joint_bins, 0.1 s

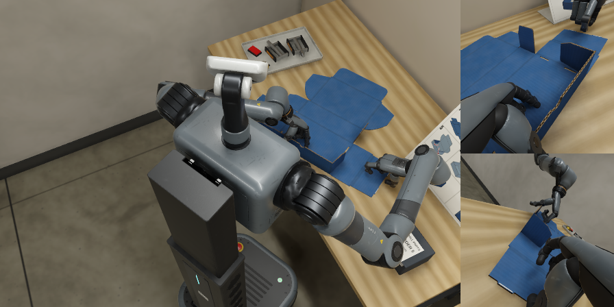R joints 13 38 -11 86 88 -85 -82, 491 -251 831, -1 21 -98, -2 98 21, 30, tips 18 15 108, 27 78 109, 6 44 75, -13 40 67. L joints 20 46 -55 117 42 -63 46, 417 54 832, -41 -16 -90, -86 40 32, 74, tips 16 21 117, 28 -96 126, 6 -44 75, -13 -40 66. Torso joints 726. Base. Camera -396 -409 2219, 39 38 -84, 65 -76 -5

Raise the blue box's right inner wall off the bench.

128 128 128 127 128 128 127 79 128 128 128 128 128 128 128 128 128 128 128 128 128 128 128 128 128 128 128 158 128 128 128 128 128 128 128 128 128 128 128 128 128 128 128 128
